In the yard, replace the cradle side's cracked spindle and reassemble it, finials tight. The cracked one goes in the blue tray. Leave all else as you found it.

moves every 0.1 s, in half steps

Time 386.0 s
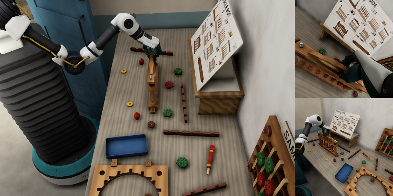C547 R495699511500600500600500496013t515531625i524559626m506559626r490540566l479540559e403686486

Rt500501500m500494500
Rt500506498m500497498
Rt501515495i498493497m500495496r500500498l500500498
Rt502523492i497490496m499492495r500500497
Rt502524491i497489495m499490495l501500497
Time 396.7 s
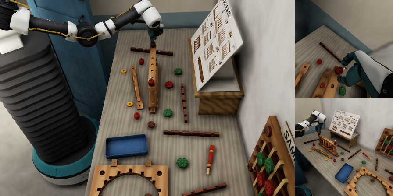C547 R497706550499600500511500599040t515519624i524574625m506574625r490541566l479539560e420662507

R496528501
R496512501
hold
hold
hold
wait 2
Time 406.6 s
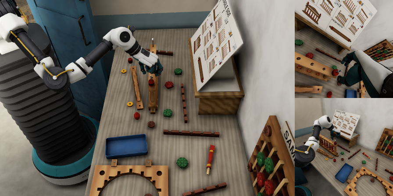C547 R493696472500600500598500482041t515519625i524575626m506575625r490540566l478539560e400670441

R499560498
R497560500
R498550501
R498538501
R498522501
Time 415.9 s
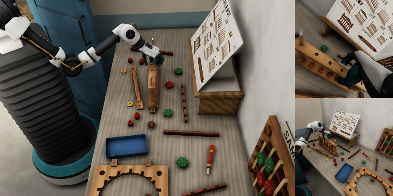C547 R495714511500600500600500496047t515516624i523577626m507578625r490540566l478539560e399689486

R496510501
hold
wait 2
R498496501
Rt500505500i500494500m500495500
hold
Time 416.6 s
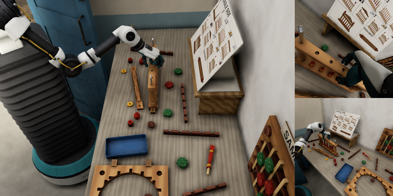C547 R495716511500600500600500496045t515517624i523576626m507577625r490540566l478539560e398690486

Rt500505500i500494500m500495500
Rt500504500i500493500m500495500
Rt500504500i500493500m500495500
Rt500504500i500493500m500495500
Rt500499500i500498499m500495500
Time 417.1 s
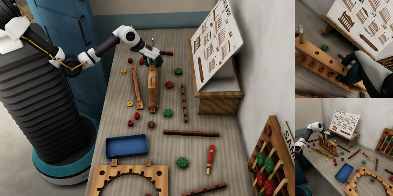C547 R495716511500600500600500496032t515522625i524568626m507569625r490540566l478539560e398690486

Rm500495500
Rt500506499i500494499m500498499
Rt501515497i499491498m499496498r500500498l501500498
Rt502523494i499488497m499493496r500500497
Rt502523494i498488497m499492497l501500497
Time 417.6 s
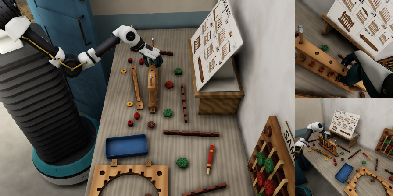C547 R495716511500600500600500496029t515522624i524566626m506567625r490540564l479539558e398690486

R496494501i498487496r500500497l501500497
R498480501m500492497r500500497
R498466501t502521495l500500498
R497456500r500500497l500500498
R496462501
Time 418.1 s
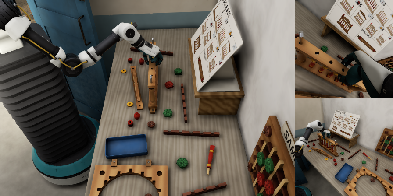C547 R495711511500600500600500496029t515523624i524566626m506567625r490540561l479539555e399689486

R497472500r500501497l500501498
hold
hold
Rr499501498l500501498
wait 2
R496480501r500502499l500501499
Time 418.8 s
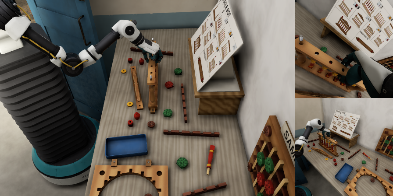C547 R495708511500600500600500496029t515523624i524566626m506567625r490541556l478541551e400688486

R496466501502500499500
R497458500504500499500
R497462500
R498474501
hold
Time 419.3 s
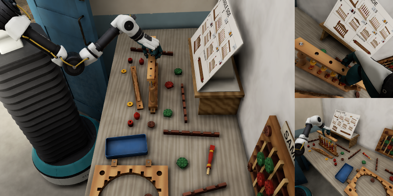C547 R495701511500600502600500496029t515523624i524566626m506567625r490543556l478542551e403686485

hold
hold
hold
R496480501502500499500
R496464501
R497454500
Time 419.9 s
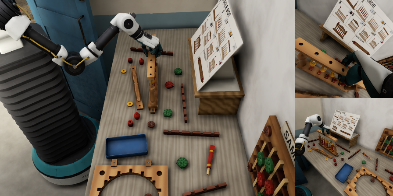C547 R495699511500600503600500496029t515523624i524566626m506567625r490543556l478542551e403685485

R497460500
R496472501
hold
hold
hold
hold
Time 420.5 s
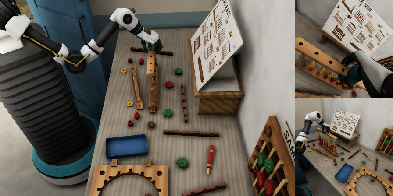C547 R495692511500600503600500496029t515523624i524566626m506567625r490543556l478542551e405684486

R498496501
R496494501
R490488500
R482482496500502500500
R465492492
R452510487500502500500
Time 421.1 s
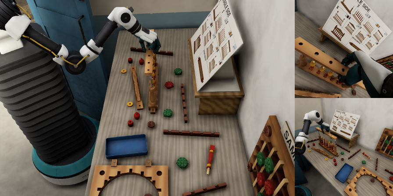C547 R493691510500600503600500495029t515523624i524566626m506567625r490543556l478542551e404685484

R437534481
R427552478
R424566478
R427574478
R429578477500500503500
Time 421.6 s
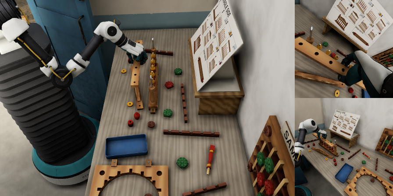C547 R475706504500600503600500495029t515523624i524566626m506567625r490543556l478542551e387694470

R432580477
R437582478
R438586480
R441588480
R444588480
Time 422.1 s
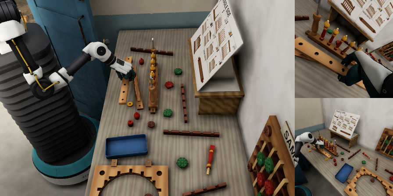C547 R459728498499600503600501495029t515523624i524566626m506567625r490543556l478542551e366698459

R448586479
R455582482
R470574488500498500500
R486562495
R496544501
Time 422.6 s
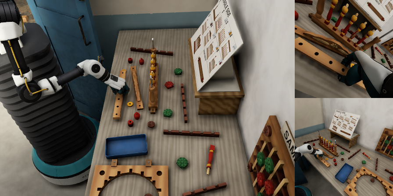C547 R449749494499600503600501495029t515523624i524566626m506567625r490543556l478542551e353699457

R500528503
R500512503
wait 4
R501498502
hold
R501500502
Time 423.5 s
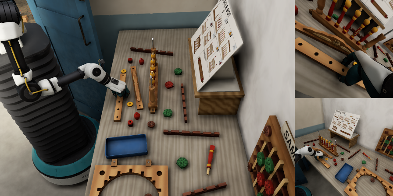C547 R449753494499600503600501495029t515523625i524566626m506567625r490543556l478542551e353700458

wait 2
Rt502517496i499491498m500494498
Rt501506499i500497499m500498499
Rt500499500i500501500m500501500
Rt500497500i500503500m500503500
Rt500495500i500505500m500505500
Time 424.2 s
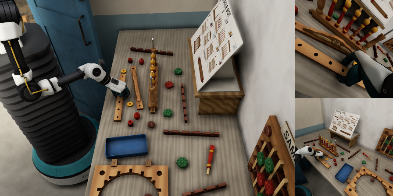C547 R449753494499600503600501495033t514520625i524567625m507569625r490543556l478542551e353700458

Rt500492500i500513500m500510500r500498504l500498503
Rt501492500i500514500r500499504l500499503
Ri499513500r500498507l501498506
Rt501501500i499508500m500503501r500500504l501499502
Rt500503500r500500504l501498504
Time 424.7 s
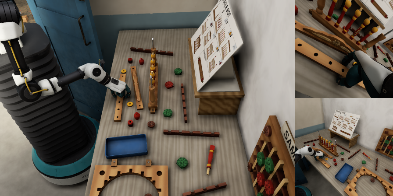C547 R449753494499600503600501495052t515512625i523582625m507577625r490541562l478540556e353700458

R500496503t500504500m500502501r500500502
R500482503i501496500m500503501r500500502
R502466503500502500500i501494500r500500502l500500502
R515442506500506500500m499500500r500500502
R529426508500510500500m500499500r500499501
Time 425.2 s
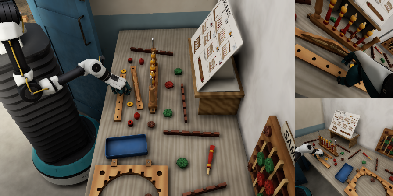C547 R451745494500600503600501493048t515516625i524578625m506579626r490541566l478539559e354699457

R543412509498514501500m500498500r500499501
R553410509498516501500
R561408510497516500500
R566412509497514500500
R572414507497510500500
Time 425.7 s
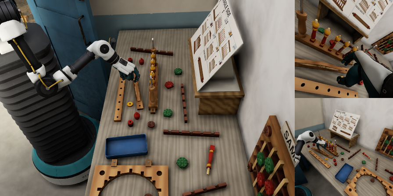C547 R466722496500600502598501480047t515516625i524578625m506577626r490540566l478539559e372698463

R575420505498508501500
R578428505500508500500
R582436504499508498500
R576460506497510500500
R569482507497510500500
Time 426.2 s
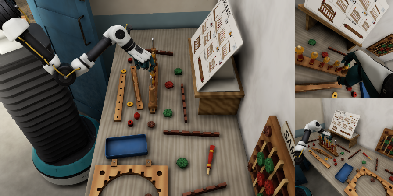C547 R487708497499600501596501472046t515516625i524578625m506577626r490540566l478539559e393691473

R556508507499510498500
R541524504499510498500
R522540503
R507544502
R497542500
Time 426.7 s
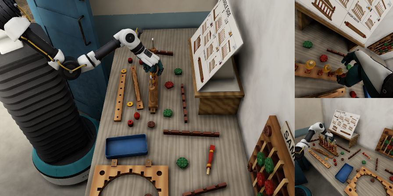C547 R495716498499600500594501467046t515516625i524578625m506577626r490540566l478539559e398689481

R496528501
R496514501
R498502501
R498498501499502498500
hold
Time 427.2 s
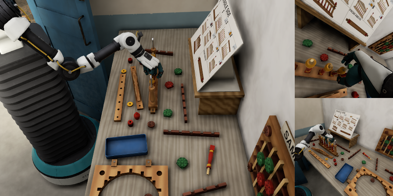C547 R495720498500600500594500466046t515516625i524578625m506577626r490540566l478539559e397690481

hold
hold
hold
R497494500
R496494498
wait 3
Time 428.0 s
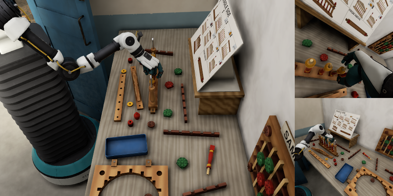C547 R495720498500600500594500466046t515516625i524578625m506577626r490540566l478539559e397690481

Rt500512500i500488500m500487500
hold
Rt500512500i500487500m500487500
Rt500505500i500494500
Rt500504500i500494500m500496500
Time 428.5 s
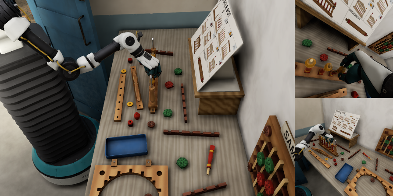C547 R495720498500600500594500466021t515528625i524564626m506563626r490540566l478539559e397690481

Rt500501499i500499499m500498499
Rt500505498i499498499m500497498r500500498l501501499
Rt500506498r500500497l501500497
R496486501i499497499m500497499
R496468501r500500497l500500497
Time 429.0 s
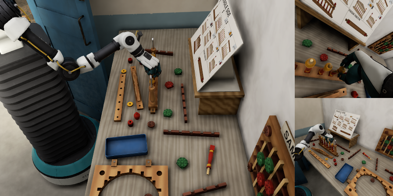C547 R494719498500600500594500466019t515529624i523563625m506562625r490540563l479539557e397690481

R498450501r500500497
R500438500i500497500l500501498
R505438493500502500500t500506499r500501498l500501498
R514444479500506500500
R526452459500512500500
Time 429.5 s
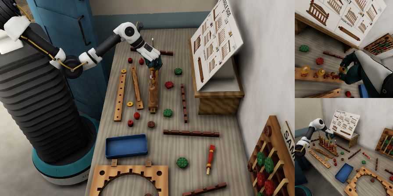C547 R497705495500600500593500464018t515529624i524563626m506562625r490541560l479540554e401687480

R539458436500516500500r500501499
R543466415500518500500
R536476400500516500500
R520494393
R502512392
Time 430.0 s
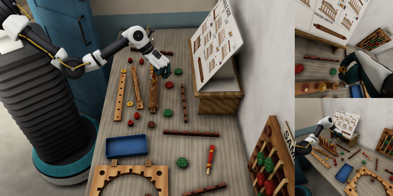C547 R506701471499600500588501453018t515529624i524563626m506562625r490542559l479540554e409677468

R486532394499496498500
R474548406500490497500
R467566422500488500500
R463580443500488500500
R464592470500490500500
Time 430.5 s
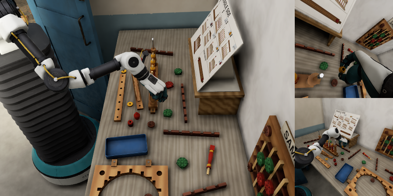C547 R499718450500600500592500461018t515529624i524563626m506562625r490542559l479540554e398674443

R465600492500492500500
R467604510500492500500
R469606525500492500500
R474598528
R483582521499498498500
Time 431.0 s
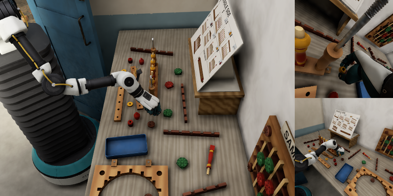C547 R492744454499600500594501466018t515529624i524563626m506562625r490542559l479540554e390684448

R491562512
R497542505
R498522501
hold
hold
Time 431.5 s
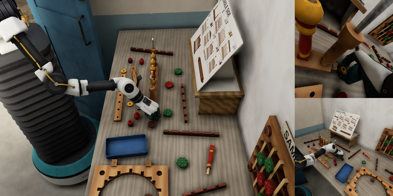C547 R492753454500600500594500466018t515529624i524563626m506562625r490542559l479540554e389687454

R498496501
hold
Rt501504499i500498499m500498499
Rt500501500i500499500m500499500
Rt500499500i500501500m500501500
Rt500497500i500503500m500503500
Rt500495500i500505500m500505500
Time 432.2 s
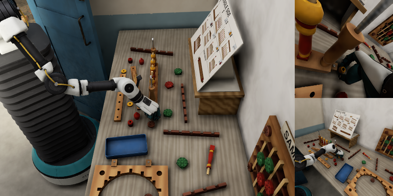C547 R492753454500600500594500466020t515528625i524564626m507563626r490542559l479540554e389687455

Rt500492500i500509500m500510500r500500502l500500502
Rt500495500i500507500m500508500l501498503
Rt500498500m500505500
Rm500501500r500500502l500499503
Rl500500502
R498492501r500500502
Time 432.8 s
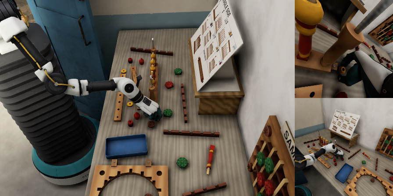C547 R492753454500600500594500466036t515522624i524572626m507572626r490541563l479539558e389687455

R498478501r499500502l500500502
R501460502500498500500
R510436497
R523416494500496500500r500499501
R537402499500494500500
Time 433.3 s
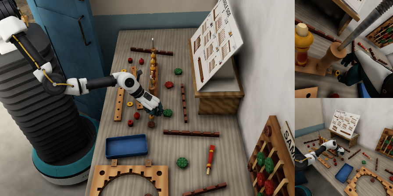C547 R493744454500600500594500467036t515522624i524572626m507572625r490541565l478539560e391684449

R549398510500492500500
R557404524500492500500r500499501
R559412540500490500500
R556422558501490502500
R546434568500490500500
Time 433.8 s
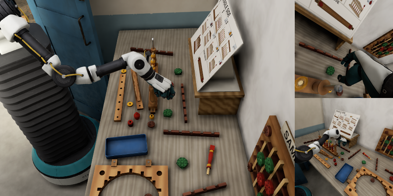C547 R508719461500600500597500475036t515522624i524572626m507572625r490540566l478539560e404677456

R524446576500488500500
R500456581499486498500
R472466588500486500500
R452474594500484500500
R438482592500484500500
